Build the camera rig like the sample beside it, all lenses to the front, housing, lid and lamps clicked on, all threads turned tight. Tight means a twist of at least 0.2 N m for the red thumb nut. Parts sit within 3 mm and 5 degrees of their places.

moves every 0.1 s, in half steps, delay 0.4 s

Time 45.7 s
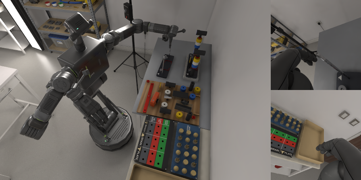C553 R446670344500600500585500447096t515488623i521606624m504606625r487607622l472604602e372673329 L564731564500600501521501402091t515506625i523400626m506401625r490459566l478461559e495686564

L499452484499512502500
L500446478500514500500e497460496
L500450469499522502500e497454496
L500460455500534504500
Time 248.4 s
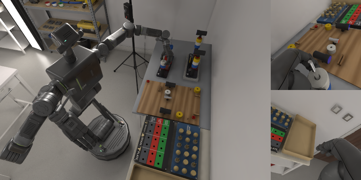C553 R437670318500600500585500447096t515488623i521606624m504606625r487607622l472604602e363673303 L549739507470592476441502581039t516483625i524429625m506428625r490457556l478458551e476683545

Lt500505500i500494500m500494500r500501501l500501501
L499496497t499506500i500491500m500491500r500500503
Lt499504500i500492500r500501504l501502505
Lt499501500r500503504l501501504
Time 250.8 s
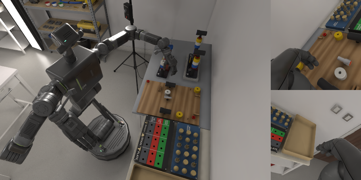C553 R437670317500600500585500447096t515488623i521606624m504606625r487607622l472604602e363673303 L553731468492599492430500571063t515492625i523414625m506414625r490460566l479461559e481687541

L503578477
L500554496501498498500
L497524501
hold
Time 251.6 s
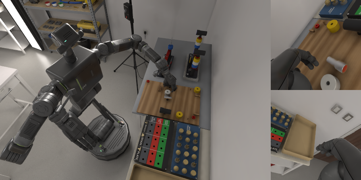C553 R437670317500600500585500447096t515488623i521606624m504606625r487607622l472604602e363673303 L555759452500600500426500567063t515492625i523414625m506414625r490460566l479461559e489701530

L501498503
hold
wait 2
L497510501
L497522501
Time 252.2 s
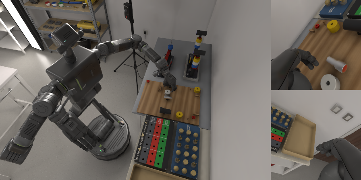C553 R437670317500600500585500447096t515488623i521606624m504606625r487607622l472604602e363673303 L555759452500600500426500567063t515492625i523414625m506414625r490460566l479461559e489701530

L497536501
L499542502
L499546502
L499542502
L497530501
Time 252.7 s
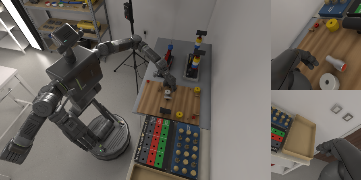C553 R437670317500600500585500447096t515488623i521606624m504606625r487607622l472604602e363673303 L555762453500600500426500567063t515492625i523414625m506414625r490460566l479461559e489702530

L497520501
L500510500
hold
hold
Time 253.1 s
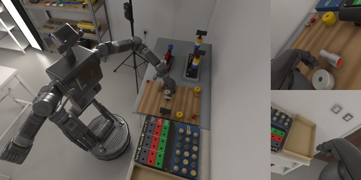C553 R437670317500600500585500447096t515488623i521606624m504606625r487607622l472604602e363673303 L555771453500600500426500567063t515492625i523414625m506414625r490460566l479461559e489705528

hold
Lt500496500i500505500m500505500
hold
Lt500496500i500505500m500505500
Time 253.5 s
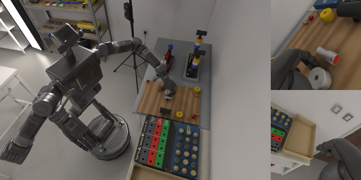C553 R437670317500600500585500447096t515488623i521606624m504606625r487607622l472604602e363673303 L555774453500600500426500567063t515492625i523414625m506414625r490460566l479461559e489706528

Lt500496500i500505500m500505500
Lt500496500i500505500m500505500
Lt500496500i500505500m500505500
Lt500496500i500505500m500505500
Lt500496500i500505500m500505500
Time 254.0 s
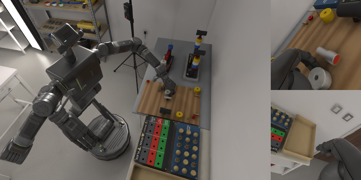C553 R437670317500600500585500447096t515488623i521606624m504606625r487607622l472604602e363673303 L555774453500600500426500567054t515488625i523420625m506419626r490460566l479461559e489706528

Lt500496500i500505500m500505500
Lt499500500i501500500m500506500
Lt500495499i500503499m500502499
Lt501484497i499507498m500505497r500500498l500500498
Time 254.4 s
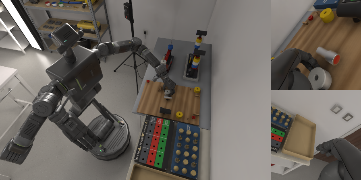C553 R437670317500600500585500447096t515488623i521606624m504606625r487607622l472604602e363673303 L555774453500600500426500567043t515484625i523426626m506426626r490460566l479461559e489706528

Lt501478496i499509498m500507497r500500497
Lt501481496r500500497l501500497
Lt501481496i499510498m500509498r500500497
Lr500500497l501500498
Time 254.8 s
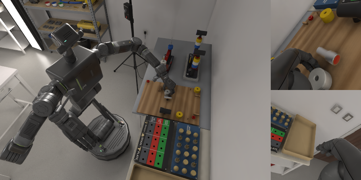C553 R437670317500600500585500447096t515488623i521606624m504606625r487607622l472604602e363673303 L555774453500600500426500567041t515484625i524428625m506429626r490460566l479461559e489706528

Lr500500497l500500498
hold
Lr500500497l500500498
hold
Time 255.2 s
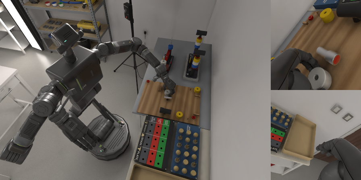C553 R437670317500600500585500447096t515488623i521606624m504606625r487607622l472604602e363673303 L555774453500600500426500567038t515482624i524428625m506429625r490460562l479460556e489706528

Lr500499498l500499498
hold
L498486499
L498464499r499499499l500499499
L499436502
L499412506500498500500
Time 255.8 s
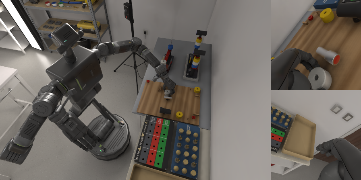C553 R437670317500600500585500447096t515488623i521606624m504606625r487607622l472604602e363673303 L555774453500600500426500567038t515482624i524428625m506429625r491460558l479460553e489706528

L500402518500492500500r500499499
L505402536500486500500
L507414553500480500500
L508426564500474500500
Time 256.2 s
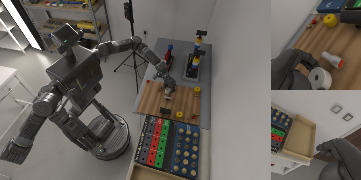C553 R437670317500600500585500447096t515488623i521606624m504606625r487607622l472604602e363673303 L555765453500600500426500567038t515482624i524428625m506429625r490459557l478459552e489704529

L508436573500470500500
L509442576500468500500
L511442577500468500500
L511442577500468500500
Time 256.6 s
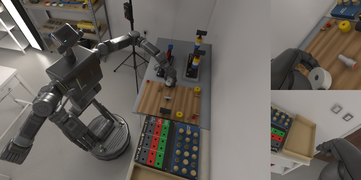C553 R437670317500600500585500447096t515488623i521606624m504606625r487607622l472604602e363673303 L556746461500600500418500558038t515482624i524428625m506429625r490458556l478459551e487695535

L509444576500470500500
L509444576500470500500
L511444577502468501500
L511442577502468501500
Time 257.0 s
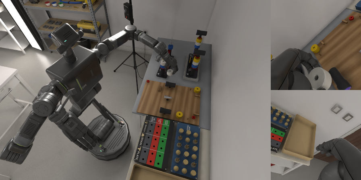C553 R437670317500600500585500447096t515488623i521606624m504606625r487607622l472604602e363673303 L558734477500600500407501538038t515482624i524428625m506429625r490458556l478459551e481687542

L511444577500468500500
L511448577500468500500
L510454579500468500500
L510462579502468501500
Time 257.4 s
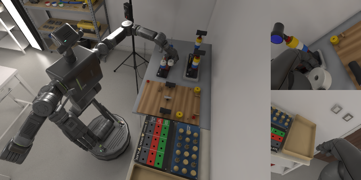C553 R437670317500600500585500447096t515488623i521606624m504606625r487607622l472604602e363673303 L561723494500600500401500516038t515482624i524428625m506429625r490458556l478459551e475680546

L513466582502466501500
L512476584500464500500t502482496m500509497r500499499
L511482586500464500500e496500503
L511488586503464499500e502508501
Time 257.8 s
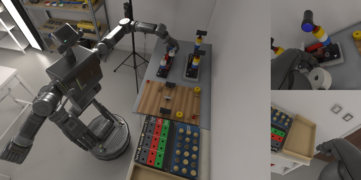C553 R437670317500600500585500447096t515488623i521606624m504606625r487607622l472604602e363673303 L563713510500600500400500492038t515482624i524428625m506429625r490458556l478459551e472676548

L512490584503464499500t502480496i499511498e506508496
L514492585500464500500t502479496m500510497
L513492587500464500500t502478495i498512497
L513490587502464501500t501476494i498513497m500511496
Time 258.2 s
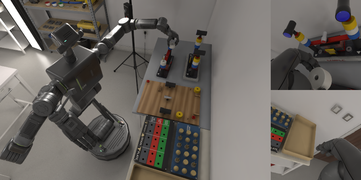C553 R437670318500600500585500447096t515488623i521606624m504606625r487607622l472604602e363673303 L566708529500600500406500467038t516482624i524428625m506429625r490457556l478459551e470675549

L511490586503464499500t502474494i498514497m499512496
L512492584501464498500
L512496580501466498500
L510502570502470501500t501474494
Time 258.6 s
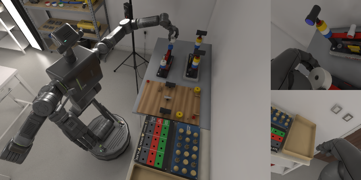C553 R437670318500600500585500447096t515488623i521606624m504606625r487607622l472604602e363673303 L569707547500600500417500444038t516482624i524428625m506429625r490457556l478459551e472677548

L506512552502476501500
L504526529502486501500
L501526512
L499514502
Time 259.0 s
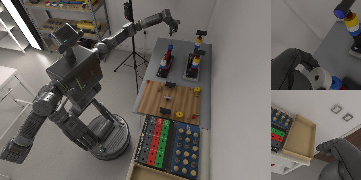C553 R437670318500600500585500447096t515488623i521606624m504606625r487607622l472604602e363673303 L571706565500600499434500425038t516482624i524428625m505430625r490457556l478459551e478681544

L498500499501500498500
hold
hold
L501506498499500497500
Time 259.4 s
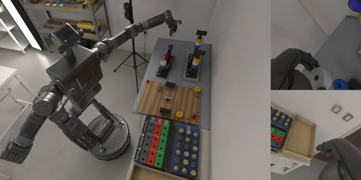C553 R437670318500600500585500447096t515488623i521606624m504606625r487607622l472604602e363673303 L572711571499600500441499419038t516482624i524428625m505430625r490457556l478459551e482684541

L501514498498500495500
L498518499
L498516499
L498514499
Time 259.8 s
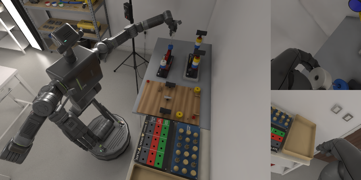C553 R437670317500600500585500447096t515488623i521606624m504606625r487607622l472604602e363673303 L572711571500600500441500419038t516482624i524428625m505430625r490457556l478459551e482683541

L499514497
hold
L499500497t500474493m501511496
hold
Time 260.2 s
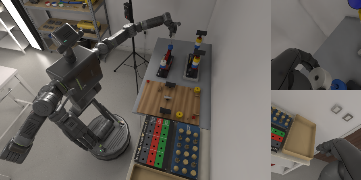C553 R437670318500600500585500447096t515488623i521606624m504606625r487607622l472604602e363673303 L572715571502600499441501419038t516482624i524428625m505430625r490457556l478459551e479683543

hold
hold
hold
L497496496
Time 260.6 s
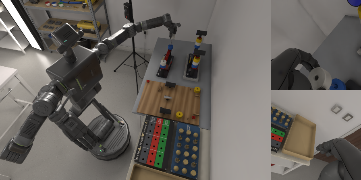C553 R437670318500600500585500447096t515488623i521606624m504606625r487607622l472604602e363673303 L572717571502600499441501419038t515482624i524428625m506430625r490457556l478459551e479683543

hold
hold
L499498497
hold
L499500497
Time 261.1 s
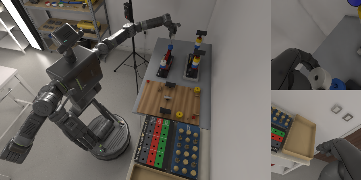C553 R437670318500600500585500447096t515488623i521606624m504606625r487607622l472604602e363673303 L572717571502600499441500419038t514481624i524428625m506429625r490457556l478459551e479683543

L499512497
L498524499t503474494
L498532499
L498528499
L499516497501500498500
L499504497
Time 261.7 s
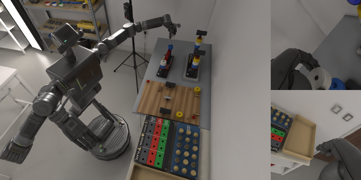C553 R437670318500600500585500447096t515488623i521606624m504606625r487607622l472604602e363673303 L572719571502600499441500419038t514481624i524428625m506429625r490457556l478459551e478682544

hold
hold
L498512499
L498528499
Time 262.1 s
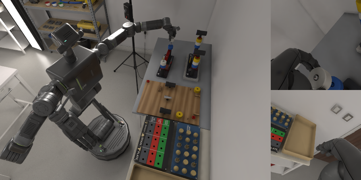C553 R437670318500600500585500447096t515488623i521606624m504606625r487607622l472604602e363673303 L572724571503600499441501419038t515482624i524428625m506429625r490457556l478459551e477682545

L498542499
L499548497
L499544497
L499534497
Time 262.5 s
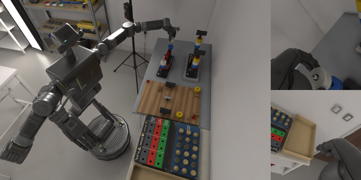C553 R437670318500600500585500447096t515488623i521606624m504606625r487607622l472604602e363673303 L572726571503600499441501419038t515482624i524428625m506429625r490457556l478459551e477682545

L499522497
L499514497t502480496i499511498m499509498
Lt500493499i500504499m500503499
Lt500501500i500499500m500499500
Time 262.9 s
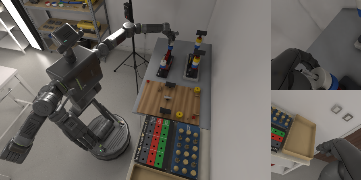C553 R437670318500600500585500447096t515488623i521606624m504606625r487607622l472604602e363673303 L572736571503600499441501419038t515482624i524428625m506429625r490457556l478459551e477683545

L499498497t500501500i500499500
Lt500501500i499498500m500498500
Lt500502500i500498500m500498500
Lt500505500i500494500m500493500r500501501l500501501
Lt500508500i500492500m500490500r500501502l500501504
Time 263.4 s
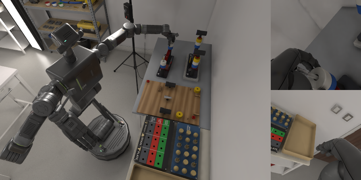C553 R437670317500600500585500447096t515488623i521606624m504606625r487607622l472604602e363673303 L572739571503600499441501419040t515483624i524427625m506428625r490457556l478459551e477683545

L498496499t500505500r500502506l500501503
Lt500502500r500501504l501501506
Lr500503504
L498484499t500499500r500502503l501501504
